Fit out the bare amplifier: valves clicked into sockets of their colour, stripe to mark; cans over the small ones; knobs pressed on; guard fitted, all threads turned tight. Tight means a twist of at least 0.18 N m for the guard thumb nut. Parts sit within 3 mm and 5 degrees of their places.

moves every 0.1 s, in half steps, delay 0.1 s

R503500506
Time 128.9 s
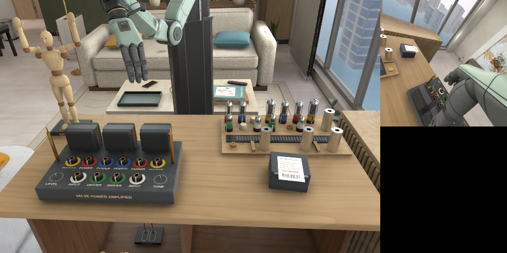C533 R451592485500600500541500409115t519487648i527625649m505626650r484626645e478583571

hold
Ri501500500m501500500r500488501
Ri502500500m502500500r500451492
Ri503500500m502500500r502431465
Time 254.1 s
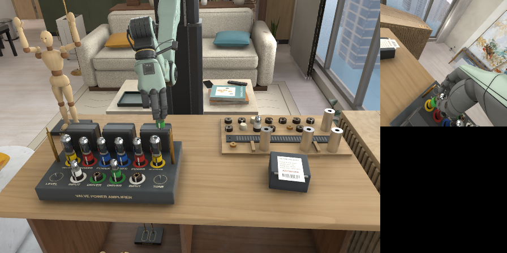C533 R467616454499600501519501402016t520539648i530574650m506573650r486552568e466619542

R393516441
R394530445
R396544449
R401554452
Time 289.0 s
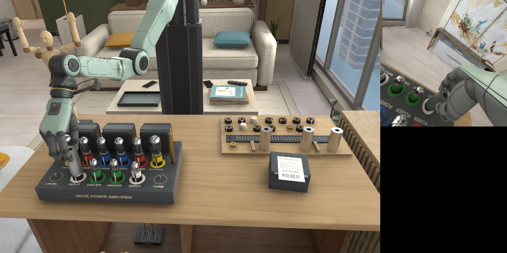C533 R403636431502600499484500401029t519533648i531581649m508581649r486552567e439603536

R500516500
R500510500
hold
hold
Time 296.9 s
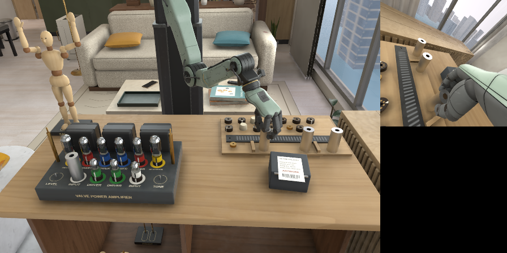C533 R563654479500600500558500419034t520528649i531581650m508582650r486549580e501632568

R500502500t501517496i499492498m500493498r500500498
Rt503536488i498483494m500485494r500500496
Rt505548480i497476491m499478490
Rt506546480r500500497
R500496500t506546480i497475491m499477490r500500497
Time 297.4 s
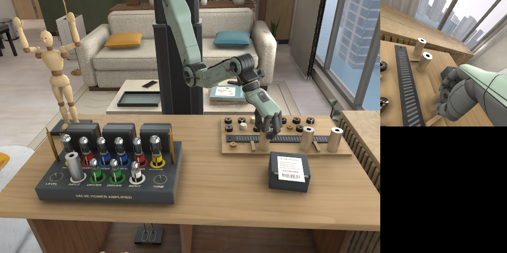C533 R563654479500600500558500419030t519531648i531579649m508581649r486549576e501632568

R498482498r500500497
R489464496r500501497
R463446489502506500500r500501497
R437434482502512500500
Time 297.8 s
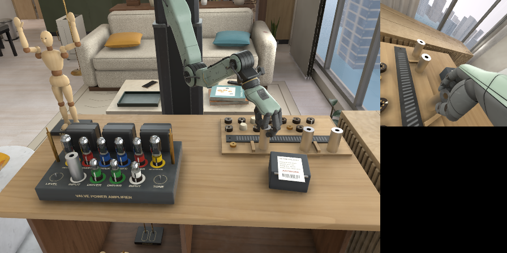C533 R563650479500600500558500419029t519532648i532579649m508581649r486549573e501632567

R416428476502514500500r500501497
R403430472502516502500
R397434471502518502500
R395436472502518502500t507546480r500501498
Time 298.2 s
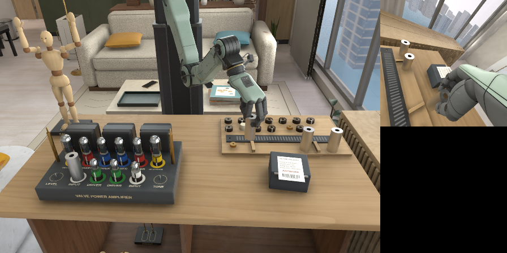C533 R545636474500600501550501413029t519532648i532579649m508581649r486551569e498629560

R392440470502518502500
R392442468500520502500
R390446468500520500500
R388450467502520500500
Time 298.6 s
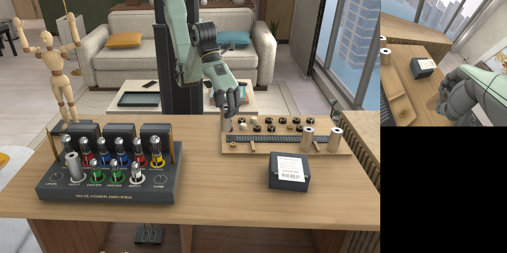C533 R522623468500600502537501407029t519532648i532579649m508581649r486552567e491626552

R386458467502520502500
R383464466500520502500
R383470464500520500500
R385478461500520500500
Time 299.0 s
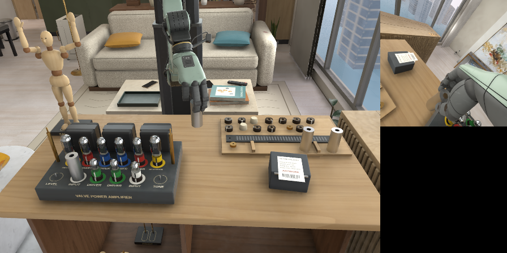C533 R497613461501600502522502403029t519532648i532579649m508581649r486552567e481620544

R384486457498520502500
R385492453498520502500
R385498453498520502500
R387504451498520502500
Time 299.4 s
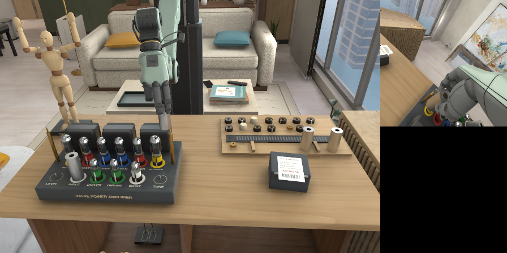C533 R471610452502600502507502400029t519532648i532579649m508581649r486552567e469615538

R387508451498520502500
R387510451496520503500
R387514451496520503500
R389516452498520502500
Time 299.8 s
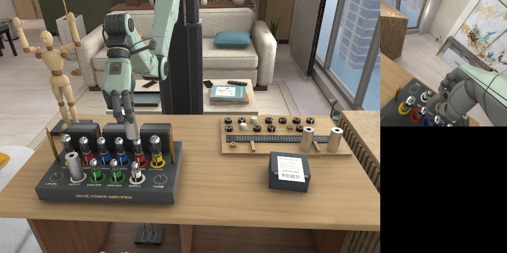C533 R446611441501600502492502400029t519532648i532579649m508581649r486552567e458609534

R397520455496520503500
R410526458496516503500t508546479i495475491
R440534473496510503500
R471534485496506503500
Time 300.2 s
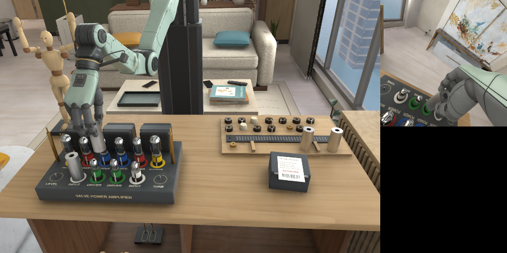C533 R423616432501600501478502402029t520532648i532579650m508580649r486552567e448602531

R493524495
hold
R502500500
hold
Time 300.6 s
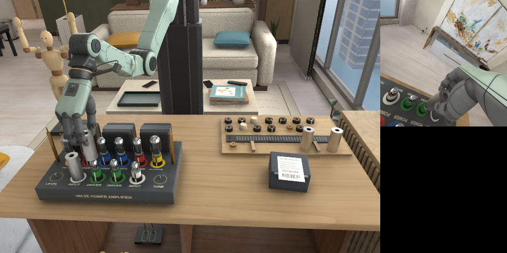C533 R419621430500600500476500403029t522532648i531580650m508580649r486552567e447603532

R500504500
R502532500500500498500
R502560500t504546480
R500566500
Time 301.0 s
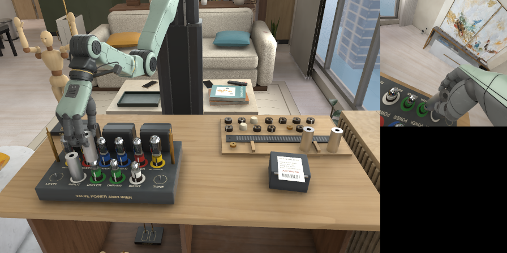C533 R419623430500600500476500403029t522532648i531580650m508580649r486552567e448604533

R500556500
R500538500
R500524500
R500516500
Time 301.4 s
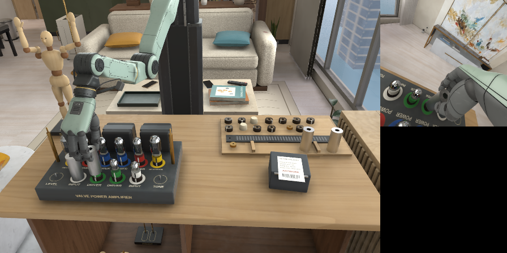C533 R419636430501600500476500403029t522532648i531579650m508580649r486552567e449608536

R500514500
R500510500
hold
hold
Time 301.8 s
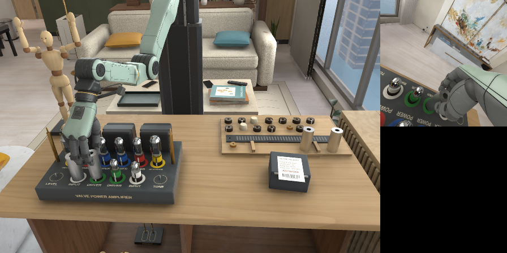C533 R419639430501600500476500403029t522532648i531579650m508580649r486552567e449609537

hold
R500508502
R502518502
R502524500
R500522500
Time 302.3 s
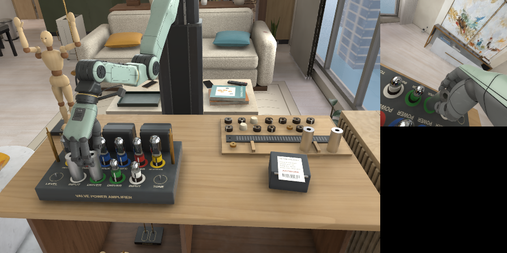C533 R419641430501600500476500403029t522532648i531579650m508580649r486552567e449610537

R500526502t503546480
R500532500
R500536500
R500542500
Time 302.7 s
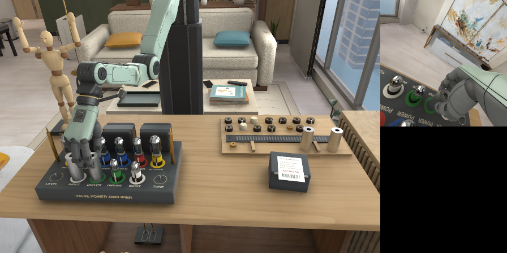C533 R419642430500600499476499403029t521532648i531579650m508580649r486552567e449610537

R498544502
R498546502
R500546502
R501544504
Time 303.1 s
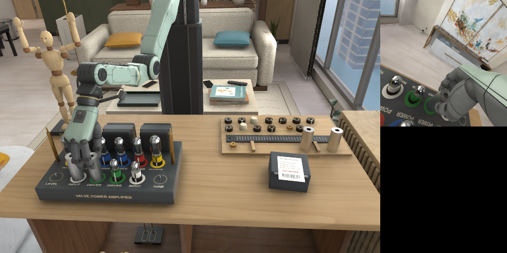C533 R419642429500600498476498403029t521531648i531579649m508580648r486552567e449610537

R498528502t505547480i496477492m499479492
R498512502
R498500502
R498490502
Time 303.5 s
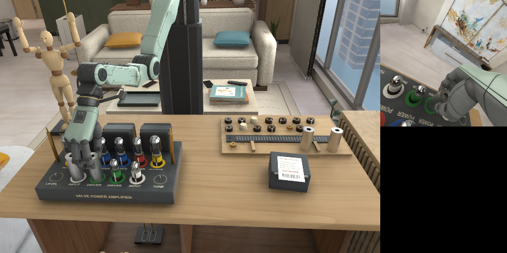C533 R419642429501600499476499403029t521531648i531578649m507579648r486552567e449610537

R498488502
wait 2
R498492502t502525492i498487496m500489496
R498494502t500499500i500499500m500499500
Ri500501500m500501500
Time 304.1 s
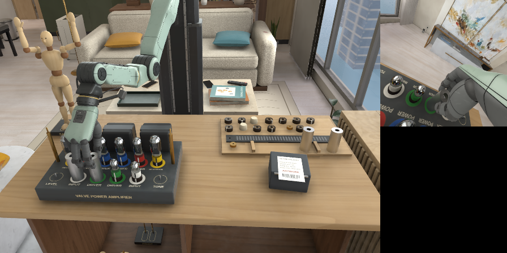C533 R419642429501600499476500403029t521531648i531579650m507580649r486552567e449610538

R498496502
Rt500500499i500500499
Ri499500500m500500499
R498494500t500496500i499503500m500503500
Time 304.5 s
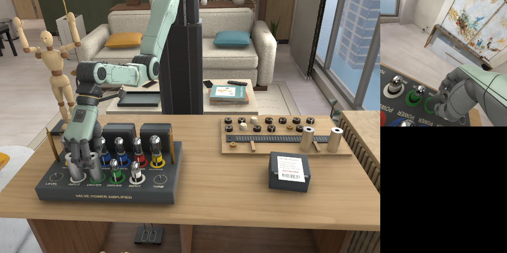C533 R419641430501600500476500403034t521529648i531582650m507582649r486552567e449610537

R500476502t499493500i499507500m500508500r500498505
R507460503t499495501i500507500m501508501r500497507
R530456506500496500500t499498501i500503500m501504501r500498509
R558462513500490500500t500501500m501499500r500499507
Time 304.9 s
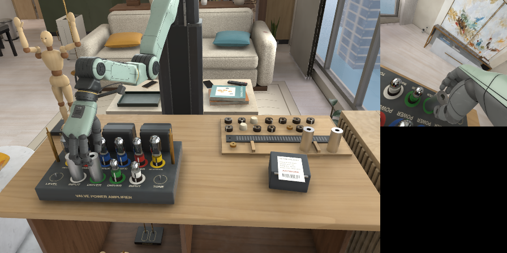C533 R419637430501600500476500403046t520523648i530588650m507589649r486549572e449609537

R590470523500484500500i500499500
R610476530500482500500t500501500r500500502
R620482532502480500500m500499500r500500501
R623486533502480500500r500500501
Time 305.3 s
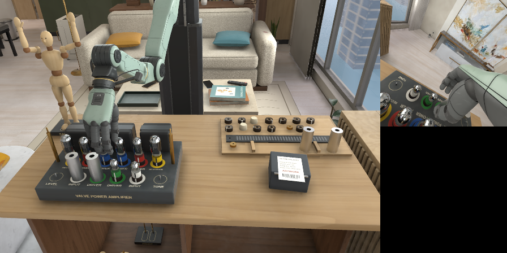C533 R437629434500600499486499401045t520524648i530588650m508588649r486548579e456613538

R623488533502480500500
R623490533502480500500
R622492531502480500500
R622494531502480498500
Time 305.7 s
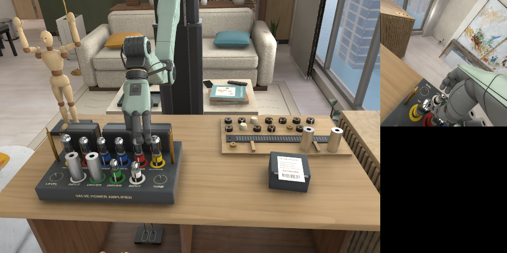C533 R464626441500600499501499400045t520524649i530588650m508588649r486548579e467619542

R623498533502478498500
R623500533502478500500
R622500531502480500500
R622500531500480498500
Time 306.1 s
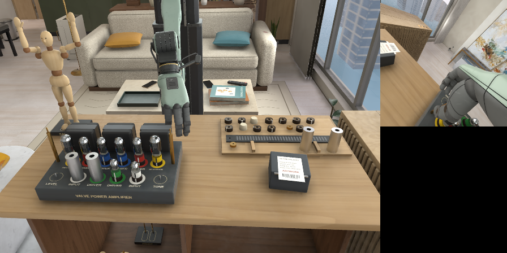C533 R491626448500600500517500401045t520524649i530588650m508588649r486548579e478622545

R623502533500480498500
R621502534502480500500
R620502532502480500500
R622504531500480498500
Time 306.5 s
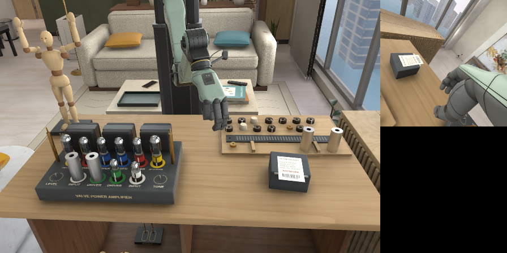C533 R518626455499600500531500405045t520524649i530588650m508588649r486548579e490623548

R622508531500480498500
R620510532500480498500
R620510532500480498500
R618512532500480500500
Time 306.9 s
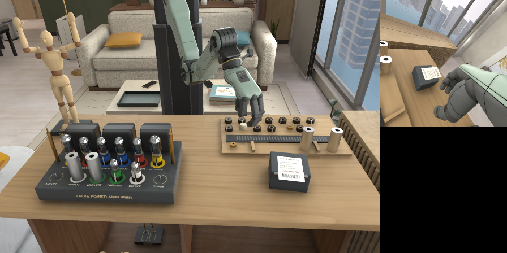C533 R545627462500600500545500411045t520524649i530588650m508588649r486548579e501622550

R618518532500480500500
R619522534502480498500
R618524532500480498500
R618528530500480498500
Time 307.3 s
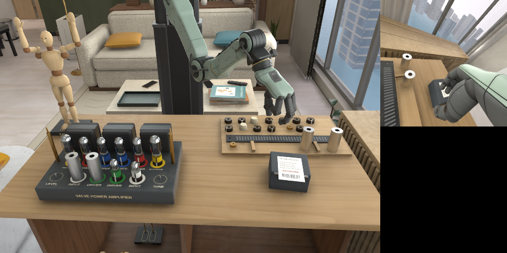C533 R571631469499600501558501419045t520524649i530588650m508588649r486548579e512619552

R612536529500480498500
R601542527500482498500
R571544519500488498500
R541540510
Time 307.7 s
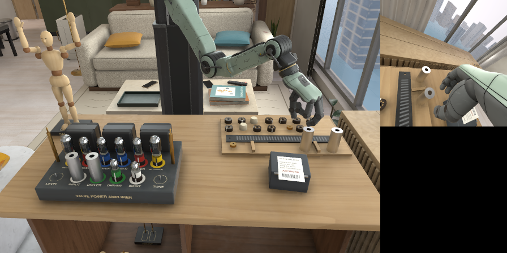C533 R596639476499600501570501428045t520524649i530588650m508588649r486548579e522615554

R515526503499498496500
hold
hold
hold
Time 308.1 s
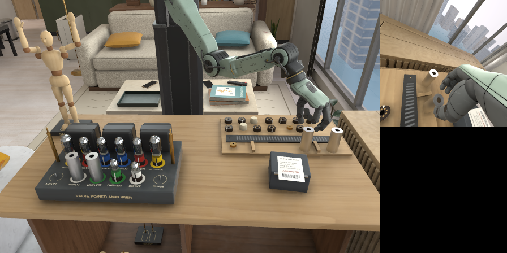C533 R602645477500600500572500430045t520524649i530588650m508588649r486548579e523615555

R500516500
R500532500t500502500i500498500m500499500
R500538500t500505500i500495500m500496500
R500532498i500495500
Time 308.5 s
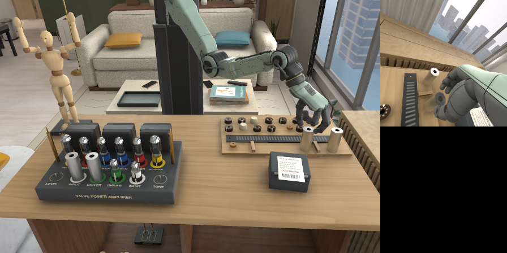C533 R602648477500600501572500430044t520525649i530587650m508587649r486548579e522616556

R500526500t499505500i500495500m500496500
R498516500t499504500i500495500m500496500
R500508500t500499500i501500500m500496500
Rt501509498i500496499m500497499
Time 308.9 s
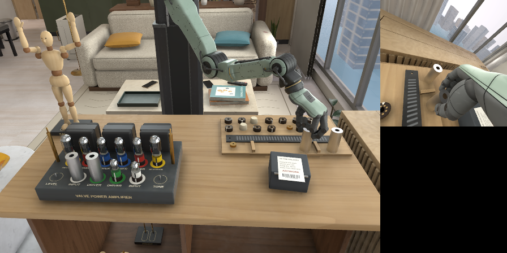C533 R602654477500600500572500430034t519529649i531582650m508583650r486548579e521617557

Rt503528491i498487496m500490496r500500497
Rt505543483i497479493m499483492r500500496
Rm499482493
Rt504541484i497478493m500480493r500500497
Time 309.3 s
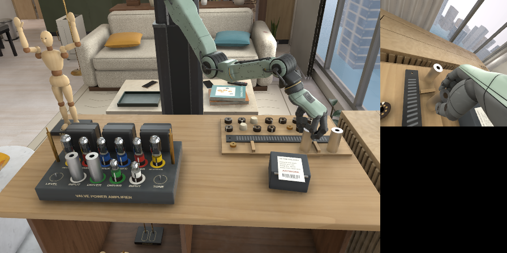C533 R602654477500600500572500430030t520532648i531581650m507581649r486548577e521617557

R498496500t504541483i497477492m500480492r500500497
R496482499t505542482r500500497
R489460496500502500500t505544481i497476492m499479491r500501497
R468434490500506500500r500501497
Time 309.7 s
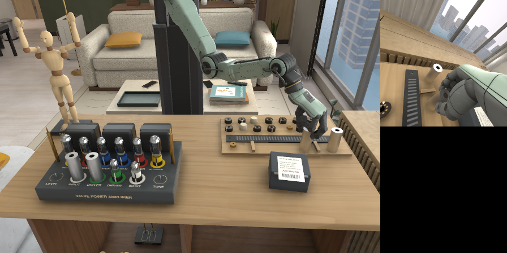C533 R601653477500600500572500430029t520533648i531581650m507581649r487548573e521617557

R442420483500508500500t505545480i497475491m500478490r500501497
R420416475500512500500r500501497
R406418469500514502500
R395424465500516502500
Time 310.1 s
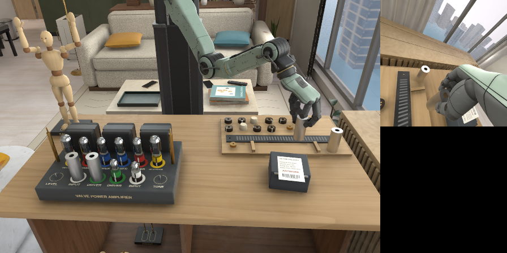C533 R590637473501600500567499426029t520533648i532580650m507581649r486550569e518617554

R391432464500516502500r500502499
R387442465502516502500
R383448464502518502500
R380456460500518502500
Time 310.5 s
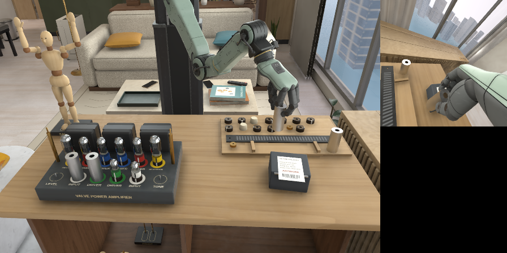C533 R567622466501600500558499419029t519533648i532580650m507581649r486552567e511616548

R380462460500518502500
R378466460500518502500
R376468459500520500500
R376472459500520500500
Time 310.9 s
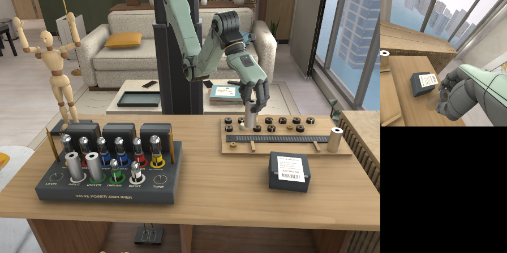C533 R541613458500600500546500411029t519533648i532580650m507581649r486552567e500615541

R378476459500518502500
R378478459500518502500
R378480459500518502500
R378484459498518500500
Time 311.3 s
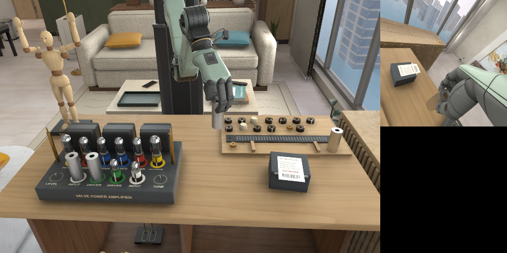C533 R513608449501600500533500406029t519533648i532580650m507581649r486552567e488612535

R377486457498520500500
R376494459498520502500
R377500463498518502500
R375508467500518500500
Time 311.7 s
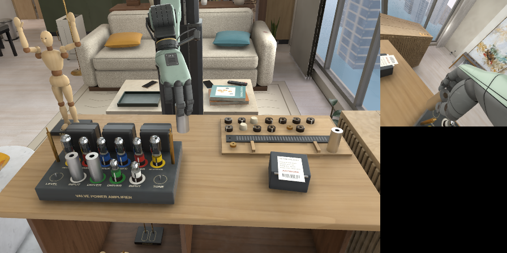C533 R486605440500600499519499402029t519533648i532580650m507581649r486552567e475608531

R376516471500518500500
R375524473500520502500
R377530473500520502500
R385536473498518500500
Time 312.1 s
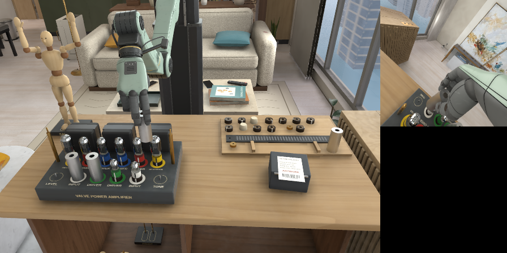C533 R458608433500600500505500400029t519533648i532580650m507581649r486552567e462605529

R400542477498516500500
R432544485498510502500
R466540492498506502500
R489526498
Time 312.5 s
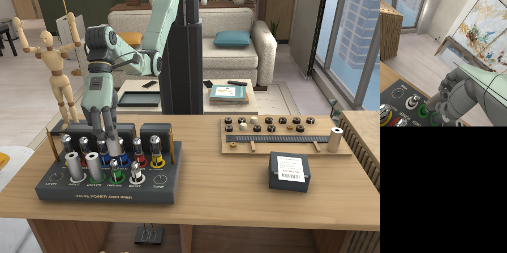C533 R436617429501600500494500400029t519533648i532580650m507581649r486552567e453603530

Rt507545480i495475491
hold
hold
hold
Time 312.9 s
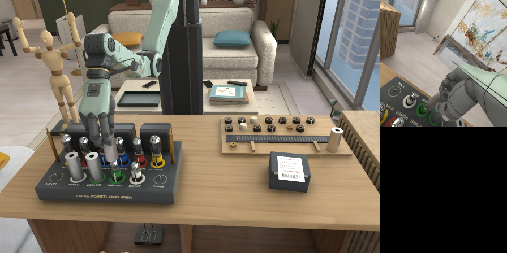C533 R435620429500600500493500400029t520533648i531580650m507581649r486552567e453604531

hold
R502500500
R504500499
hold
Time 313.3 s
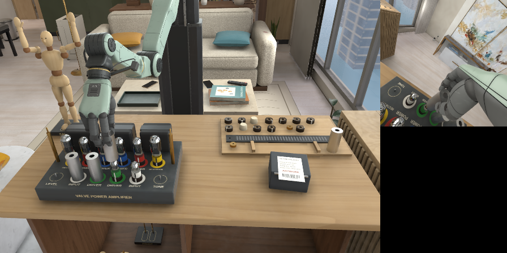C533 R435621428500600500493500400029t520532648i530580650m507581649r486552567e453605531

hold
hold
R500532502
R500562502500500498500
R500570502
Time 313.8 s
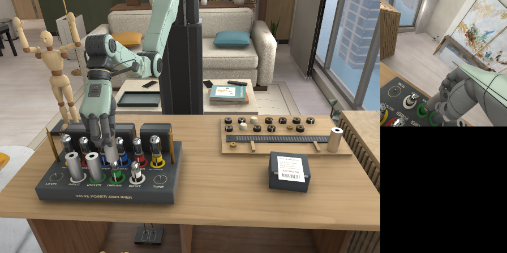C533 R435623428500600500493500400029t520532648i530580650m507581649r486552567e454606532

R498554500498500500500t505545480
R500540502
R500524502
R500516500
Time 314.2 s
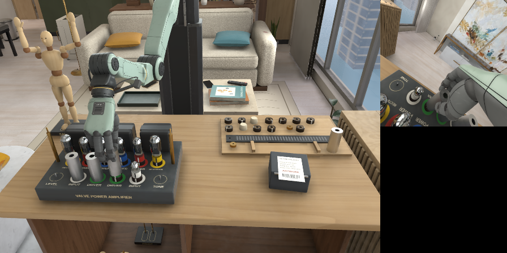C533 R435636429501600499493499400029t520532648i530580650m507581649r486552567e455610536

R500514500
R500510500
hold
hold
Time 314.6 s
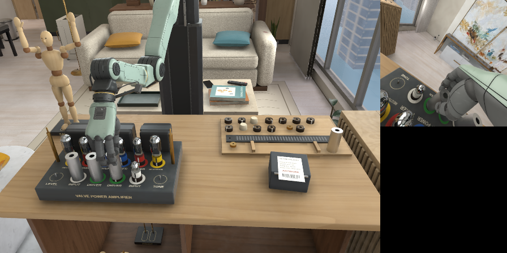C533 R435639429501600499493499400029t520532648i530580650m507581649r486552567e455612537

hold
Rt504545480
R500504500
R500514500
R500522500
